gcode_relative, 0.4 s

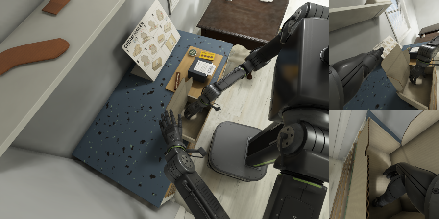R 388 24 814, 6 -4 -100, 70 71 1, 69, tips 11 -3 105, 18 80 105, 3 79 105, -10 81 102, -23 81 89. L 408 214 1103, 0 -40 -92, -66 69 -30, 25, tips 48 -87 63, 23 -120 82, 4 -128 86, -15 -120 83, -33 -102 74. Base. Camera 313 391 1759, 25 -34 -91, -94 -31 -14

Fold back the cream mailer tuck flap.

T1 G91 G1 X-0.3 Y-0.1 Z0.2 A0.0 B0.0 C0.0 S67.6
T2 G91 G1 X18.7 Y-62.0 Z-23.8 A-1.2 B-10.3 C-0.4 S24.9
T2 M100 (middle) -0.1 0.3 1.4
